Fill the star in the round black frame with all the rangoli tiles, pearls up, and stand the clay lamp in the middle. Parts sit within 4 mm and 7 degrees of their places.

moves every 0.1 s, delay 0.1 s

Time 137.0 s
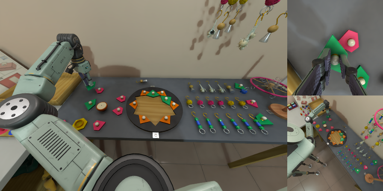C544 R414594377499600501590501456017e418556290 E487545

R556500486499506499500e499484489
R556500485499506499500e500488492
R555501486500506499500e501495498
R557501487500506499500e503497504
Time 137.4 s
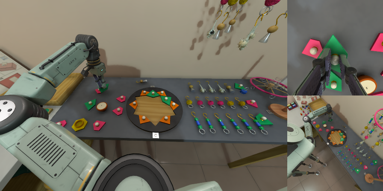C544 R437594371499600500585501448016e417552285 E487545

R557500487499506499500e505495507
R557500486499507499500e506496510
R557500486500507499500e507497512
R556500487500506499500e509496514
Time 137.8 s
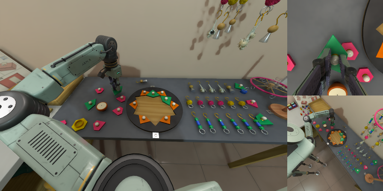C544 R461594365499600500580501440016e419550288 E487545

R556500487500506499500e512495517
R555502487499506499500e514496520
R549507488499506499500e513500520
R541514490500506499500e511502517
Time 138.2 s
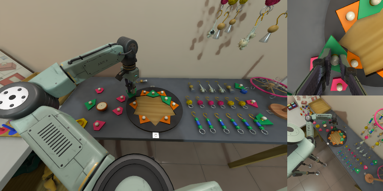C544 R485595359499600500574501433016e424548295 E487545

R523517494500506499500
R507515498500504499500
R500509500500502499500
R499503501500501500500
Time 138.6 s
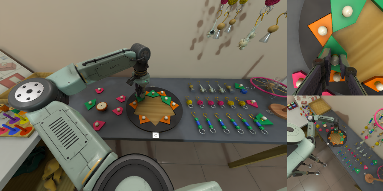C544 R496601357500600500568500427016e427550300 E487545

hold
R500500500
hold
hold
R500504499500502500500
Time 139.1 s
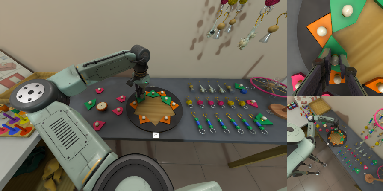C544 R496602357500600500568500426016e427551300 E487545

R501507498500504500500
R500508499500503500500
R499508501
R499506501
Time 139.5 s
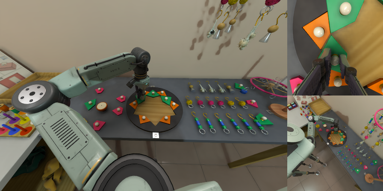C544 R496604356500600500565500424016e426552300 E487545

R500504500500500500510
R500502500500500500509
hold
hold
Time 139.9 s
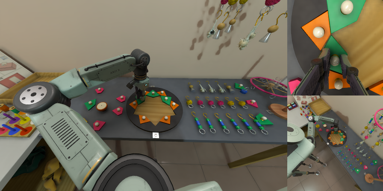C544 R496606356500600500565500424023e426553300 E487545

R500499500
R500494500
R498487500
R488478499e497489490
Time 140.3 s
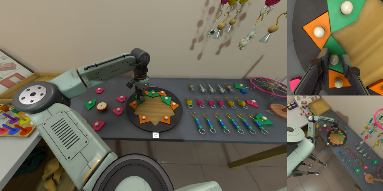C544 R496604356500600500565500424025e426553300 E487545

R475474497e491488481
R460482495500499500500e484496473
R449493494e479505468
R444499494500499500500e478509465
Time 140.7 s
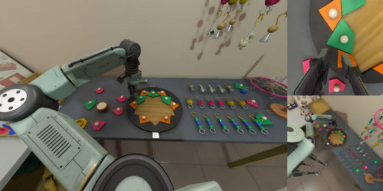C544 R483596355500600500566500424025e422549293 E487545

R444500493e481509466
R444500493500499501500e484508467
R445500494e487507470
R443500493500499501500e491497468
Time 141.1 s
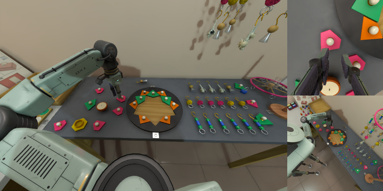C544 R459596352500600500566500425025e414554278 E487545

R443500493500498500500e494491468
R444499493e496494474
R445500494500499501500e495502479
R449503494500499501500e496505485
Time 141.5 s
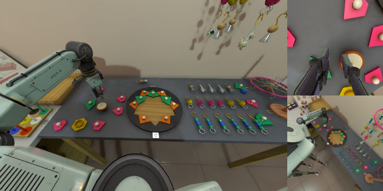C544 R435595349501600500568500426025e410552265 E487545

R455506495e496507487
R471509497500499501500
R489511499
R499508500
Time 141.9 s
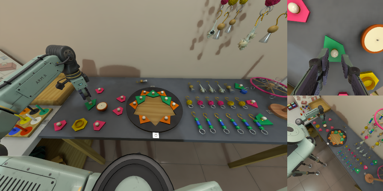C544 R419598347500600500569500427025e409555260 E487545

hold
hold
R500509500
R500517500
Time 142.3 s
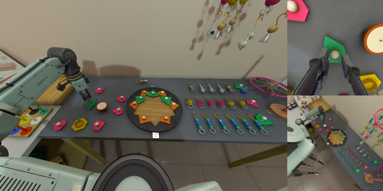C544 R419600347500600500569500427025e408556259 E487545

R499517500
R500512500
R500507500
hold
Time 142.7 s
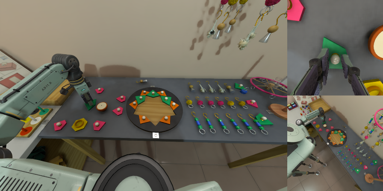C544 R419607347500600500569500427025e408560259 E487545

R500500500
R500499500500500500475
hold
R500500500
Re501495499
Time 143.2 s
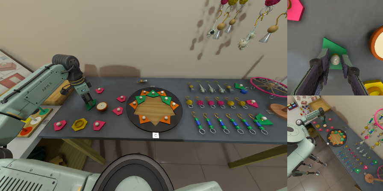C544 R418607347500600500569500427021e408561259 E487545

hold
hold
R500499500
R500495500
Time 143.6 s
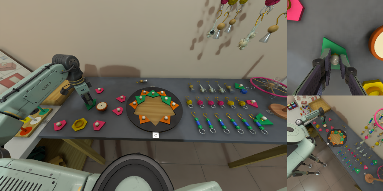C544 R418607347500600500569500427016e408559259 E487545

R501488500500499500500
R507477499500496500500
R515470497500492500500
R530475495500490500500e505482501
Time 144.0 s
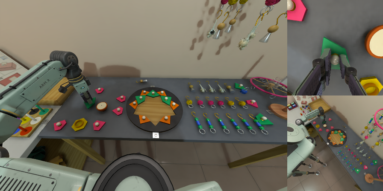C544 R420601347500600500571500429016e408557259 E487545

R544486493499490500500e504485501
R550495491499491500500e504488503
R552499491500491499500e504489504
R552500491500490499500e504490507
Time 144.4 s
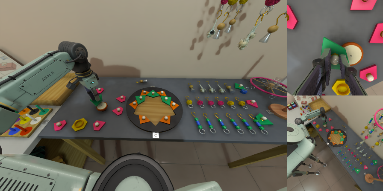C544 R433594345499600500579501439016e410550260 E487545

R553500491500490499500e505489510
R554501491500490499500e507487513
R553501491500490499500e509486515
R553500491500490499500e508494522
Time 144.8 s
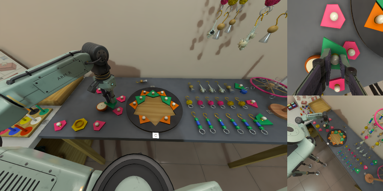C544 R458594340499600500588501452016e413545263 E487545

R552500491500490499500e506502527
R553501491499490499500e509498530
R552502491499490499500e511503535
R543508493500491499500e509505530
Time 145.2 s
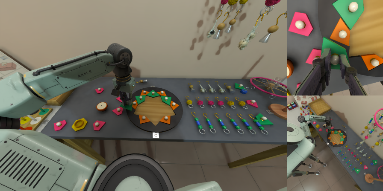C544 R481594336499600500594501466016e417542274 E487545

R533516494500491499500e509502523
R518517497500492499500e504504513
R507514499500493500500e499509507
R500508500e498508503
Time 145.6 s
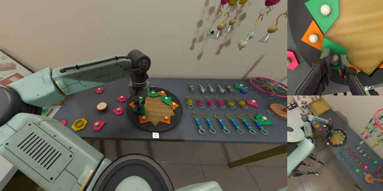C544 R495600334500600500598500479016e420544285 E487545

R499503500500499500500
hold
hold
R500503501500499500500
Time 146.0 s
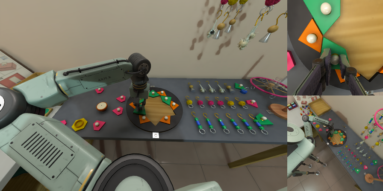C544 R496602334500600500598500482016e420546285 E487545

R500506501500498500500
R500508500500498500500
R499507499
R499505499
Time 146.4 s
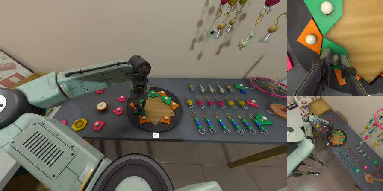C544 R495604334500600500599500484016e419546286 E487545

R499504500500500500510
R500502500500500500509
hold
hold
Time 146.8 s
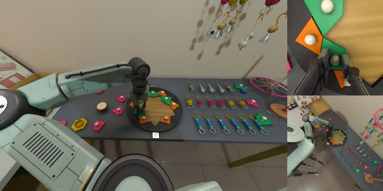C544 R495606334500600500599500485025e419547285 E487545

R500499500
R500495500
R498488500500500500526
R491480498
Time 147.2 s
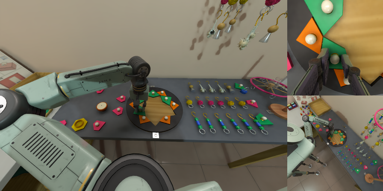C544 R495604334500600500599500485025e419547285 E487545

R481475495
R466482491500501500500e486502467
R456492488e482510459
R451498487e482515456
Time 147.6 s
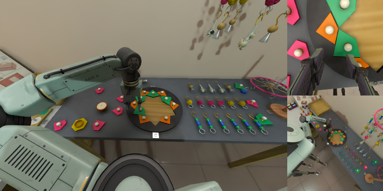C544 R485596331500600500599500484050e416546277 E487545

R449500487500501500500e484518455
R449500487e488514455
R450500487e495501453
R449500486e499498454
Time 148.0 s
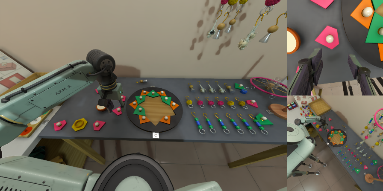C544 R463596325501600500599499483051e409553258 E487545

R449500486500501501500e500503459
R450500487e504496461
R450501487e505496463
R450500487e504503471
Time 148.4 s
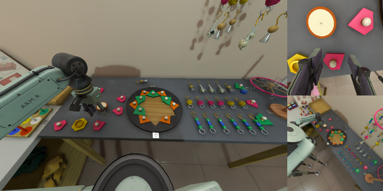C544 R441596320500600500598500482051e409553239 E487545

R451500487500501501500e505500475
R455503488e507493477
R463506490e505497483
R478510494e502503491
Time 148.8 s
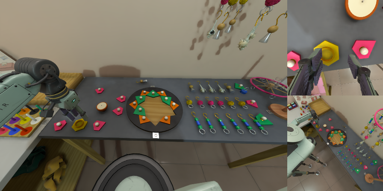C544 R423596315500600500598500481051e411553227 E487545

R492511498500501500500
R499507500
hold
hold
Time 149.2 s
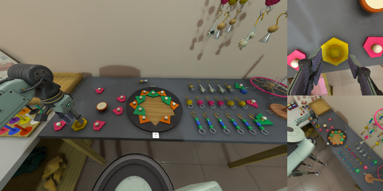C544 R417600313500600500598500480051e412554224 E487545

hold
R500509500
R500517500
R500518500
R500513500
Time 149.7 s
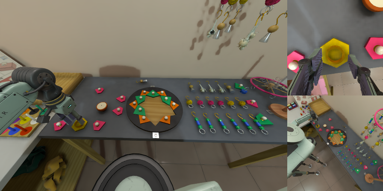C544 R417603313500600500598500480051e411556224 E487545

hold
R500502500
hold
R500500500500500500460
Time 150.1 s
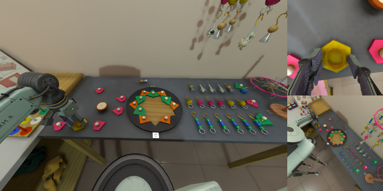C544 R417607313500600500598500480051e411558224 E487545

R500500500500500500460
R500500500500500500460
R500500500500500500460
R500500500500500500490
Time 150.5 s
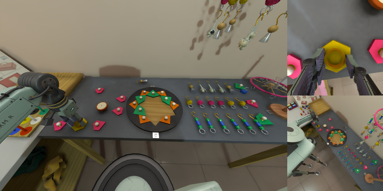C544 R417607313500600500598500480041e411558224 E487545

R500500500500500500490
R500497500500500500490
R500491500e502491501
R504482501
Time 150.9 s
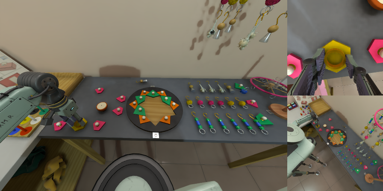C544 R417606313500600500598500480040e411558224 E487545

R510472503500499500500
R522472507
R538481513499499500500e500483519
R548492516499499500500e500482524
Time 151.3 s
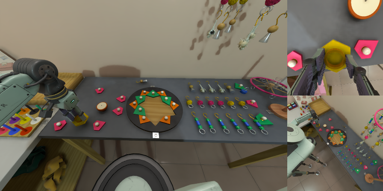C544 R424596315500600500598500481040e412552226 E487545

R552498517500499500500e500484527
R551500516e501486529
R551500516500499499500e502486532
R552500517e499495539
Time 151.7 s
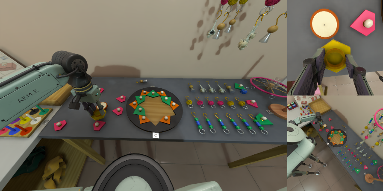C544 R443595321499600500598501482040e412545238 E487545

R551501517500499499500e498503544
R551501517e502500546
R552500516501499499500e504505550
R553500517501499500500e508502552
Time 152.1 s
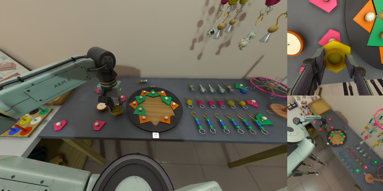C544 R468595329500600499599500484040e413543256 E487545

R550501517500499500500e514496550
R550500517500499499500e517502553
R550499516e520502551
R551500516500499499500e525498548
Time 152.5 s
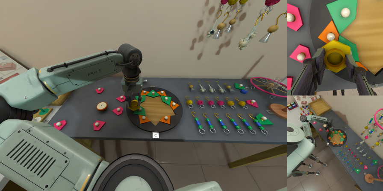C544 R490594337500600500599500485040e418543279 E487545

R551501516e528504550
R548505516501499500500e528507546
R538512513501499500500
R526516508
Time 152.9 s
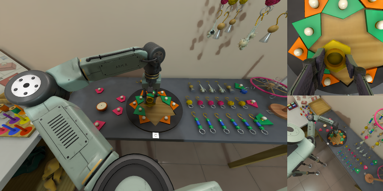C544 R511596343499600500599501487040e430544300 E487545

R511516504501499499500
R502512501
R499506500
R499501500
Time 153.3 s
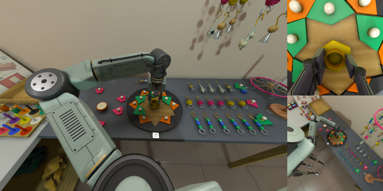C544 R516602345500600500599500488040e434546306 E487545

hold
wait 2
R500503500
R500506500
R500508500
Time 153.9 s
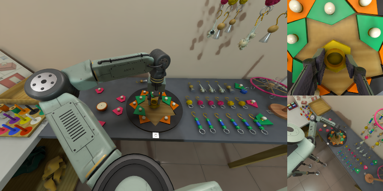C544 R515602345500600500599500488040e434546306 E487545

R500507500
R500506499
R500504499500500500511
R500502500
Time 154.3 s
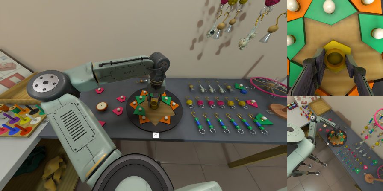C544 R516605345500600500599500488040e434548307 E487545

hold
hold
R500499500
R500493500
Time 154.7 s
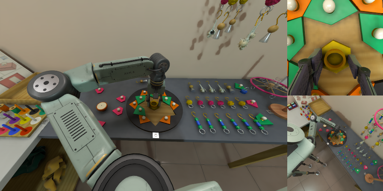C544 R515606345500600500599500488051e433548307 E487545

R498486500500500500474
R488479497
R475475493e485492478
R461482489e475497467
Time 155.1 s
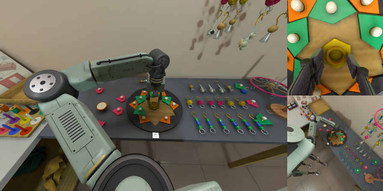C544 R513600344500600500599500488043e432546305 E487545

R450493486e470506460
R446499486e468512456
R445500486e471514454
R444500485e474515452
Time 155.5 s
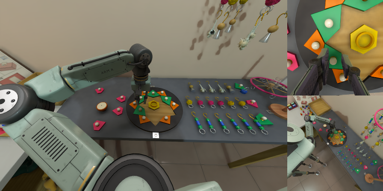C544 R494596339500600501599500488025e420548288 E487545

R445501485e479513452
R446500486e486499449
R445500485e490497448
R446500485e492504453
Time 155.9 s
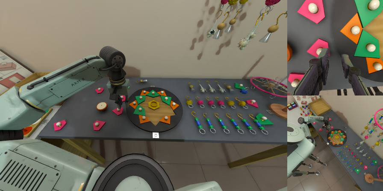C544 R470596333500600500599500488025e411552266 E487545

R446500486e497498454
R445500486e500496456
R445499485e500504462
R445500485e503500466
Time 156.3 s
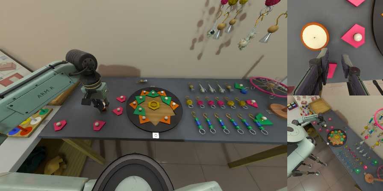C544 R447596326500600500599500488025e409552246 E487545

R446500486e506493468
R445500485500499501500e505497473
R445500485e502506480
R445500486e501508484
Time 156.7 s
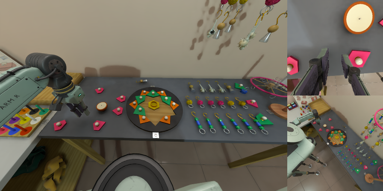C544 R423595320500600500599500488025e410552232 E487545

R446501486e504498486
R451503487e506489489
R456504488e504493492
R473508493
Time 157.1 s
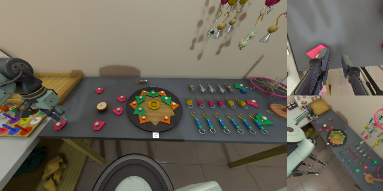C544 R400596314501600500599499489025e412552226 E487545

R488512498
R498509501
hold
hold
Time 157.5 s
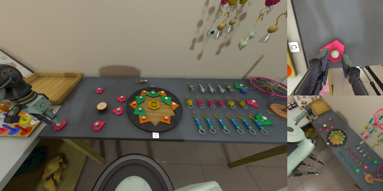C544 R393600312500600500599500489025e411554224 E487545

hold
R500509500
R500517500
R500518500
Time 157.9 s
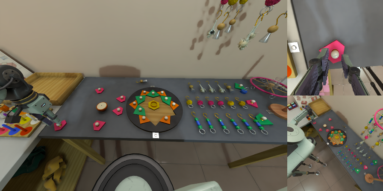C544 R393601312500600500599500489025e411555224 E487545

R501512501
R501507500
hold
hold
